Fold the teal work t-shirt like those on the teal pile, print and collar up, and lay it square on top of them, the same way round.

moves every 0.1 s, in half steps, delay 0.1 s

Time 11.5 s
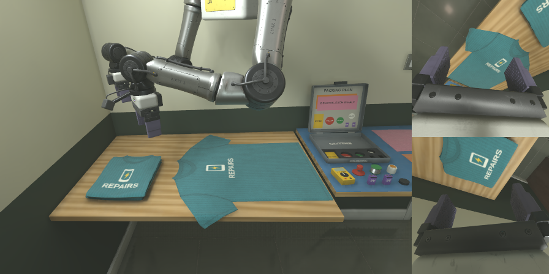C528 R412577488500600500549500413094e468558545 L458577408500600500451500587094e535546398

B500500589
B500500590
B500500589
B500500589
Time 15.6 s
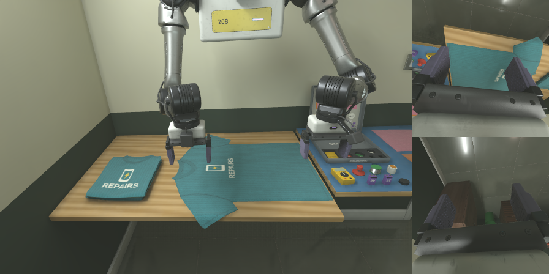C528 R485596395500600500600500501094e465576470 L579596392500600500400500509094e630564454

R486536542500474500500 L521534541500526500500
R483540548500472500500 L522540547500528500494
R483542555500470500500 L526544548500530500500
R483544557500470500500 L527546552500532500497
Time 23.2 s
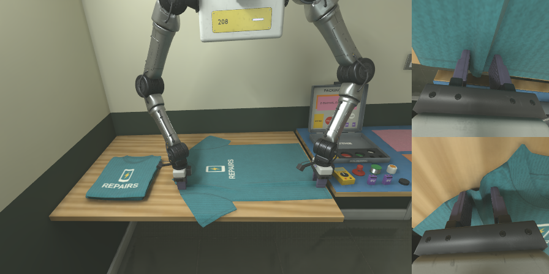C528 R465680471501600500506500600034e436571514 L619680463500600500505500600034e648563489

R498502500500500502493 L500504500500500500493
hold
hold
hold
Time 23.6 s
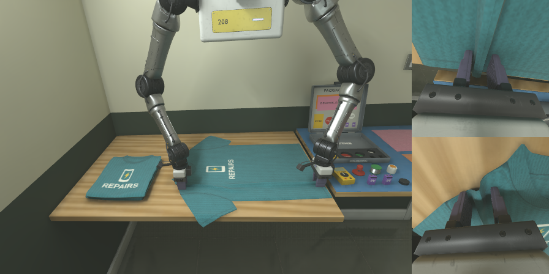C528 R465680471500600500506500600034e436571514 L619680463500600500505500600028e648563489

hold
hold
R498502500500500500492 L500504502500500500492
hold
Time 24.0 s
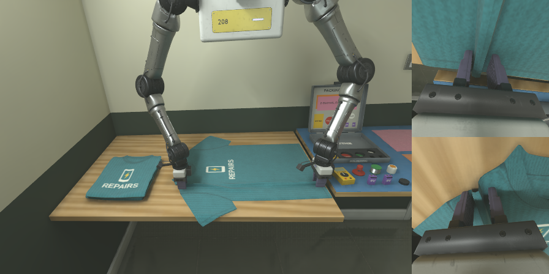C528 R465680471500600500506500600023e436571514 L619680463500600500505500600028e648563489

hold
hold
L500504500
hold
R498502500500500500493 L500504500500500500493
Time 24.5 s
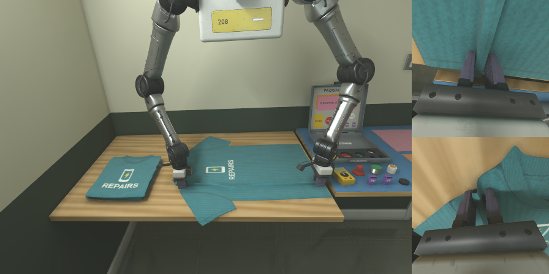C528 R465680471500600500506500600020e436571514 L619680463500600500505500600020e648563489

hold
hold
hold
hold
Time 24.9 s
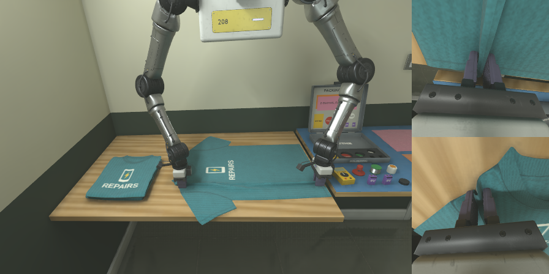C528 R465680471501600500506500600013e436571514 L619680463500600500506500600014e648563489

hold
R498504500500500502495 L500504500500500500495
hold
L500504500500500500495
hold
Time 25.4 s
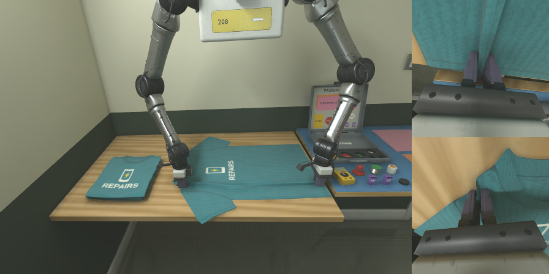C528 R465680471500600501506499600008e436571514 L619680463500600500506500600014e648563489

hold
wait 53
R496492503 L502494502
R495482505 L503484504
R495476507500500500495 L503476505500500500495
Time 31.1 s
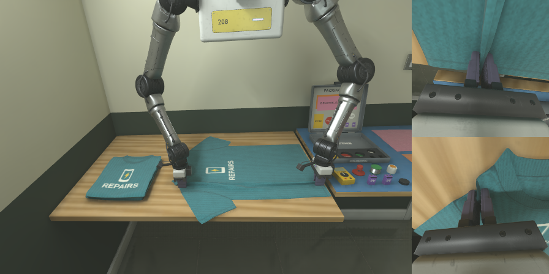C528 R465680471500600501506499600007e435570514 L619680463500600500506500600008e649562489

R499474506 L501472506
R499470506 L502470508
R502466510 L500468512
R498462513 L503462514
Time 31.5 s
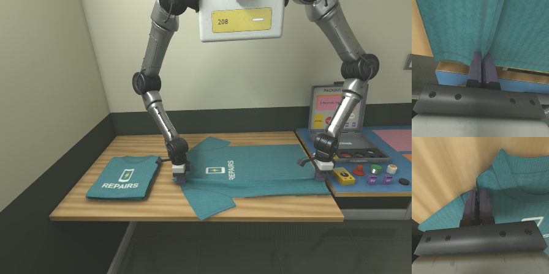C528 R464674473500600500506500600004e432568517 L620674464500600500506500600004e653559491

R501460514 L501460514
R501458516 L501456516
R502454518e479478529 L502454518
R500452518 L502452518
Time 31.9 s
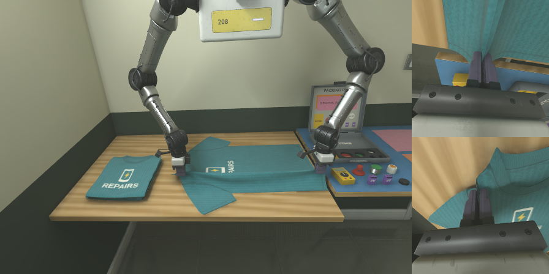C528 R465666476500600501506499600004e427564521 L620666467500600500506500600004e659553494

R500450520 L502450520
R500448522 L500448522
R501446524 L501446524
R501446526 L501446526
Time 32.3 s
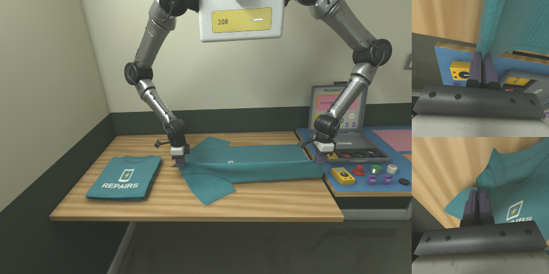C528 R465655480500600500506500600004e422558527 L620655471500600500506500600004e666546496

R501446526 L503446526
R502444528 L504446528
R502444528 L502444528
R501444526 L502444528
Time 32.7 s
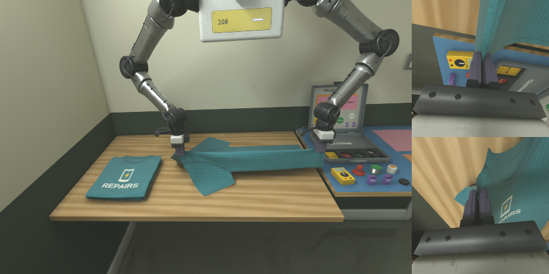C528 R465644485500600501506499600004e416551532 L621644476500600500506500600004e671538499

R502446528 L502446528
R502448528 L502448528
R502450528 L502448528
R501450526e484466522 L501450526
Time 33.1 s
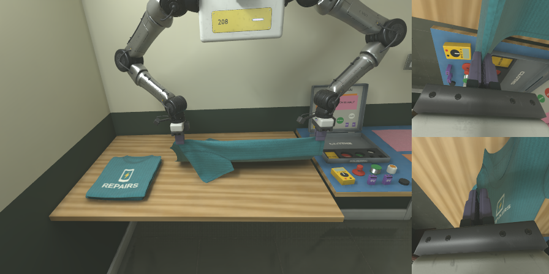C528 R465632491500600500506500600004e411544535 L621633483500600500506500600004e676529500

R501452526 L503452526
R501456526 L501456526
R501458524 L501458524
R500460522 L501462524
